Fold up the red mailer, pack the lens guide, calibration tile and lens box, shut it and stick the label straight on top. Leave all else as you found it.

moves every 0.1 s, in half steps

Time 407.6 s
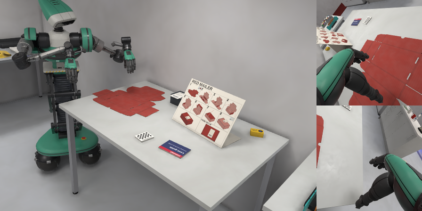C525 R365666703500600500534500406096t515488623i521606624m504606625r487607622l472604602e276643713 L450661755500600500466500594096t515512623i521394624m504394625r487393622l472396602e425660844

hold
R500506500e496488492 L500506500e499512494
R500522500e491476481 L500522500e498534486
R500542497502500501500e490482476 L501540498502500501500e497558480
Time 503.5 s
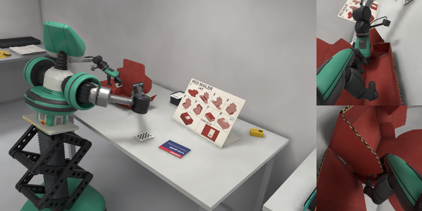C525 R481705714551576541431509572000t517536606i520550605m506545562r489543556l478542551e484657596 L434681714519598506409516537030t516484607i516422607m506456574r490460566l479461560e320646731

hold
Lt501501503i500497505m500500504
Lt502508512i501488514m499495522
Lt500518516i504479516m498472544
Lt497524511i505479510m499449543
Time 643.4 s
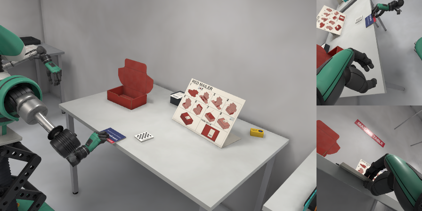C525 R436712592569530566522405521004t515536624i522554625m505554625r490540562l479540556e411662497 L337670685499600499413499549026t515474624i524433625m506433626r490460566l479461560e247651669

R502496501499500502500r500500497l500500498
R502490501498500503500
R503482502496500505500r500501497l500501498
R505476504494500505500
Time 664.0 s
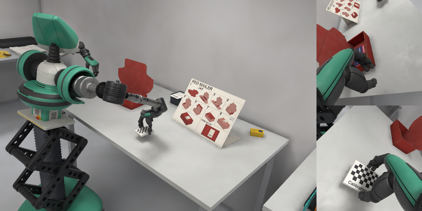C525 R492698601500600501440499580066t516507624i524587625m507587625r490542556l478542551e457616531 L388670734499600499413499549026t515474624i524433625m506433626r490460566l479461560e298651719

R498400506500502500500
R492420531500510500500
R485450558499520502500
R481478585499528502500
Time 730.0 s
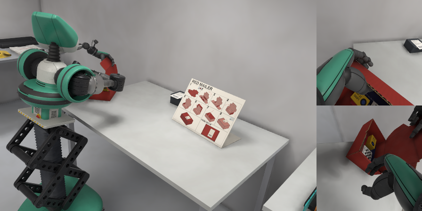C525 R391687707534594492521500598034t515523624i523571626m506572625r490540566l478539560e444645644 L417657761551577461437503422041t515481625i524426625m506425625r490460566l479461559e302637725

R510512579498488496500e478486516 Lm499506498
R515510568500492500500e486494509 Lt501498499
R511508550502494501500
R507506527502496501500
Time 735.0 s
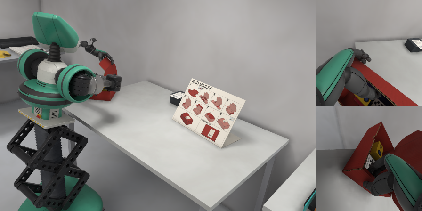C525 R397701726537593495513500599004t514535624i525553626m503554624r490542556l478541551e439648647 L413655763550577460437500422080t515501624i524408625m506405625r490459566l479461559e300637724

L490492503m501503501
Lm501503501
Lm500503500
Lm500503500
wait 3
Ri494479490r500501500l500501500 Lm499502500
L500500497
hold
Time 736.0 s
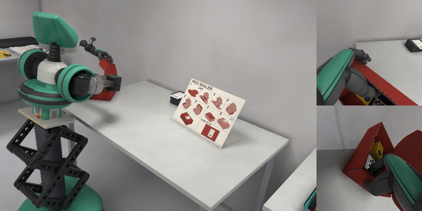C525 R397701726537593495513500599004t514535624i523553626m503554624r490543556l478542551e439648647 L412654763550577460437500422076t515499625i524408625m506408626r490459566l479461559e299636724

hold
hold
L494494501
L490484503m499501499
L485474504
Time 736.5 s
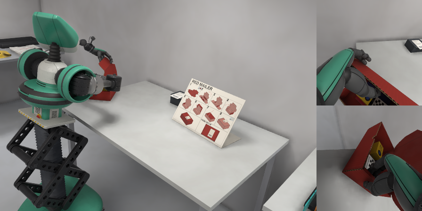C525 R397701726537593495513500599004t514535624i523553626m503554624r490543556l478542551e439648647 L411652764550577459437500422076t515499625i524408625m506409625r490459566l479461559e298636724

L482466504
L481462506m500499500
L480462508
L479464505m501499501
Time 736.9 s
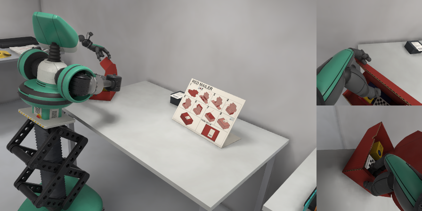C525 R397701726537593495513500599004t514535624i523553626m503554624r490543556l478542551e439648647 L406645765550577460437500422076t515499625i524408625m506408625r490459566l479461559e297634724

Rt504536482i495478489m502485492 L479462505
L479462505
L481464506
Rm503484491 L484470506
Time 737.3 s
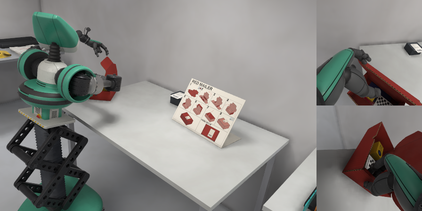C525 R397701726537593495513500599004t513535624i523553626m502554625r490543556l478542551e439648647 L402637767550577460437500422076t515499625i524408625m507408626r490459566l479461559e296632724

L488478503
L493490500500500500500
Rt504535482m501485492
hold
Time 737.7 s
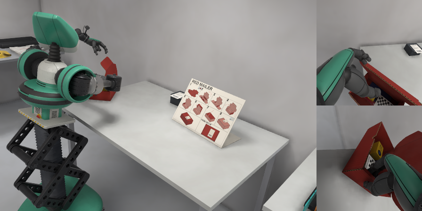C525 R397701726537593495513500599004t514535624i523553626m506554625r490543556l478542551e439649647 L401635767550577460437500422076t515499625i524408625m507408626r490459566l479461559e296631724

Ri495478488m500486492
Rm499488493
R501498491500496500500
R503498482500494500500
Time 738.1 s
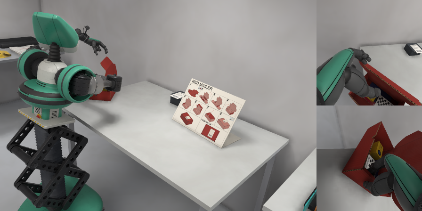C525 R397701725537593496511500599003t514535624i524552625m509553624r490543556l478542551e440649646 L401635767550577460437500422076t515499625i524408625m507408626r490459566l479461559e296631724

R507498470500490500500m496490495
R507498463497486500500e537492480
R509498460497486500500
R509498460498486499500t506535482m498486493 L500498500
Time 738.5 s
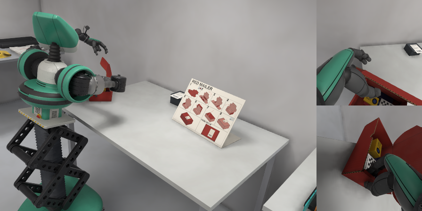C525 R399700718537593499502500600003t512535624i524552625m506554625r490543556l478542551e447648642 L401635767550577460437500422076t515499625i524408625m507408626r490459566l479461559e296631724

R509500457500486500500
R512498459499484502500
R522498462497484500500i495479489m503484491
R533498467498482499500
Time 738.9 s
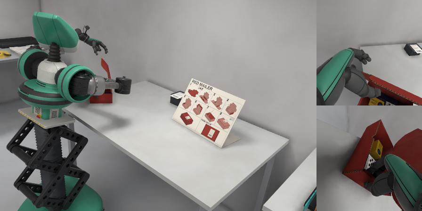C525 R403701710537593503491500600004t512534624i523552625m503554625r490543556l478542551e455648635 L401635767550577460437500422076t515499625i524408625m507408626r490459566l479461559e296631724

R541498470500480500500
R547498472500480500500t506536482m501486492e550484447
R547498472500480500500e547480445 Le497494498
R547498472497480500500
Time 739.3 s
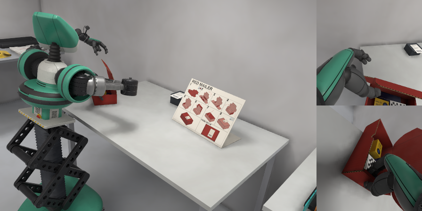C525 R412701704536593510476500597004t513535624i523552625m505554625r490543556l478542551e465645624 L401635767550577460437500422076t515499625i524408625m507408626r490459566l479461559e296631724

R547498472497480500500
R549498473500480500500
R549498473500480500500
R549498473500478500500
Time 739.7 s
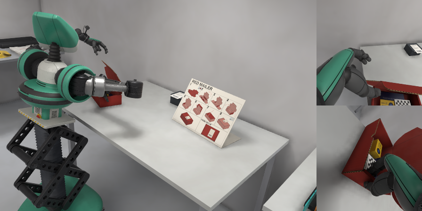C525 R422700699535593515462500592004t513535624i523552625m505554625r490543556l478542551e473643611 L401635767550577460437500422076t515499625i524408625m507408626r490459566l479461559e296631723

R548498478500480500500
R549498483500482500500
R550498489498484499500
R550498492498486499500e511476464
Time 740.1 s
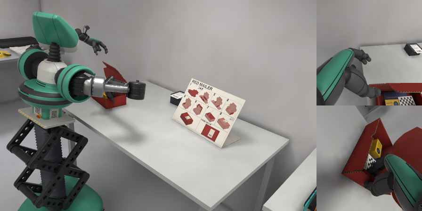C525 R432700696533593519450500586004t513535624i523552625m505554625r490543556l478542551e477640599 L401635767550577460437500422076t515499625i524408625m507408626r490459566l479461559e296631723

R551498495499486502500
R551498495499484502500
R551498495498484499500
R549498493498486499500
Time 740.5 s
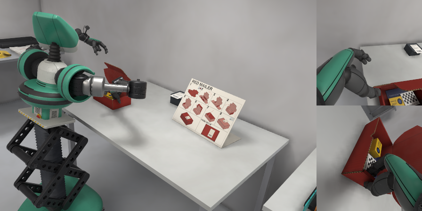C525 R443700695530593522440500580004t513535624i523552625m505554625r490543556l478542551e478635592 L401635767550577460437500422076t515499625i524408625m507408626r490459566l479461559e296631723

R549498493500486500500
R551498495500486500500
R551498495500484500500
R549498493500484500500
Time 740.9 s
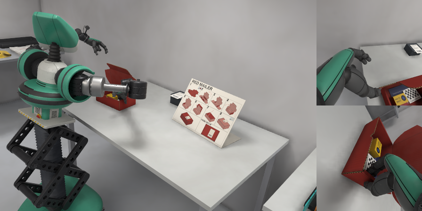C525 R453700693527593525432500573004t513535624i523552625m505554625r490543556l478542551e479634588 L401635767550577460437500422076t515499625i524408625m507408626r490459566l479461559e296631723

R551498495500486500500
R548498495500486500500t507536482m500486493
R538498495500488500500
R528498495498492499500e501498496
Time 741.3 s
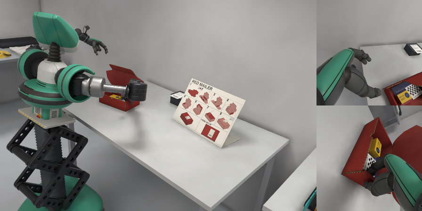C525 R462701692524593528425499567003t513535624i523552625m509554625r490543556l478542551e479635585 L401635767550577460437500422076t515499625i524408625m507408626r490459566l479461559e296631723

R514498498500496497500t507536482m496488494e500494500
R504496501501498498500
R500498500
Rt508536482i495479489m498486493
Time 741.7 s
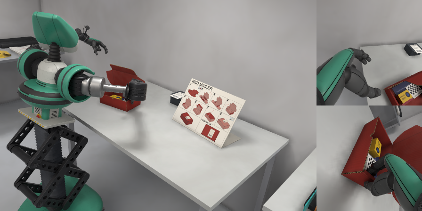C525 R463700692524593528424500566003t513535624i523552625m507554625r490543556l478542551e479634585 L401635767550577460437500422076t515499625i524408625m507408626r490459566l479461559e296631723

hold
hold
R500496497
R498494496
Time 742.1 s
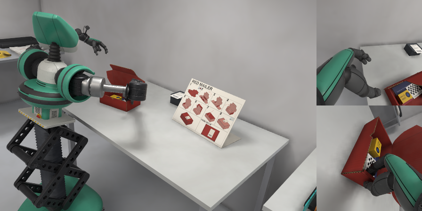C525 R463700692524593528425500566003t514534624i524551625m509554625r490543556l478542551e479634584 L401635767550577460437500422076t515499625i524408625m507408626r490459566l479461559e296631723

R498494496498500499500
hold
Rt508536482
hold
R500498500
R502498504500504500500
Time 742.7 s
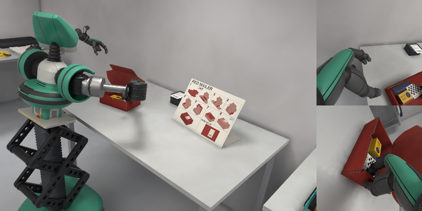C525 R463700692524593528425500566003t514534624i524551625m509554625r490543556l478542551e479634584 L401635767550577460437500422076t515499625i524408625m507408626r490459566l479461559e296631723

R503498507500508500500
R503498510500510500500t509537482m496486492
R503498510500510500500
R503498510500510500500
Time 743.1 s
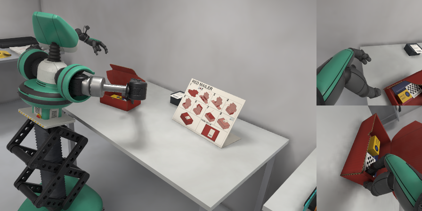C525 R464700694526593526429500570003t514534624i524551625m509554625r490543556l478542551e479634586 L401635767550577460437500422076t515499625i524408625m507408626r490459566l479461559e296631723

R504498508500510500500
R503498510500510500500t511537481i494481490m495484491
R501498508500508500500
R501498506
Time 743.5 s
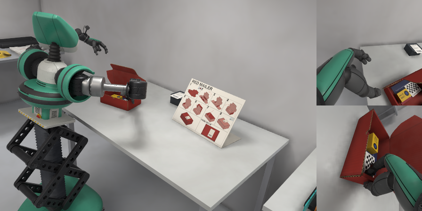C525 R465700696527593525433500575003t513534624i524550625m509554625r490543556l478542551e479633587 L401635767550577460437500422076t515499625i524408625m507408626r490459566l479461559e296631723

hold
hold
R497498493
R494498488
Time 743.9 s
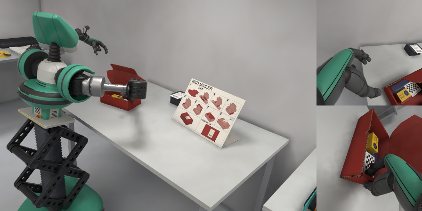C525 R465700695527593525434500575003t513534624i524550625m509554625r490543556l478542551e479633587 L401635767550577460437500422076t515499625i524408625m507408626r490459566l479461559e296631723

R493498485t513537480m495483490
R493496485
R493498485
R495498487
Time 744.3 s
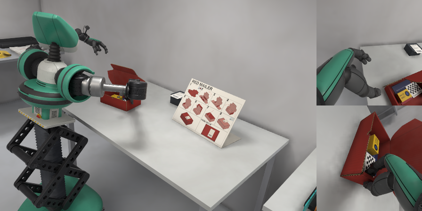C525 R463700693527593525434500575003t514534624i524551625m508554625r490543556l478542551e479633584 L401635767550577460437500422076t515499625i524408625m507408626r490459566l479461559e296631723

R497498490
hold
hold
hold
Rt507520493i497490496m498491496 Lt500495500i500507501m500505500
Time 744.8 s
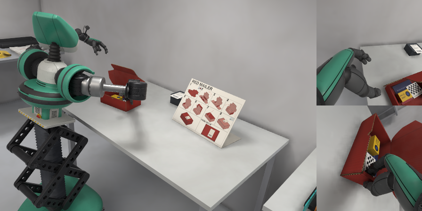C525 R463700691527593525434500575003t514534624i525551625m508554625r490543556l478542551e479633583 L401635767550577460437500422076t515499625i524408625m507408626r490459566l479461559e296631723

R498498499t500501500i500499500m500499500 Lt500490500i500512501m500511500
Rt500499500i500501500m500501500 Lt500489500i500512500m500512500
Rt500499499i500501499m500501499 Lt500490500i500510500m500512500
Rt500499499i500502499m500502499 Lt500490500i500505500m500506500
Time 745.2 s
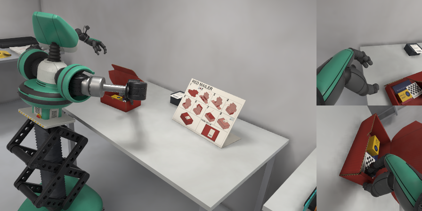C525 R463700691527593525434500575009t514531624i525553625m508556625r490543556l478542551e479633583 L401635767550577460437500422049t515486625i524422626m506422626r490459566l479461559e296631723

Rt500499500i500503500m500503500 Lt500498500i500504500m500505500
Rt501494500i500512500m500509500r500499502l501498502 Lt500498500
Rt501489500i501516500m499513500r500498506l500499503 Lt500499499i500503499m500503499
R500500500t501488500i499517500m499515500r500500505l501498505 Lt501491499i499505499m500505499r500500498l500499499
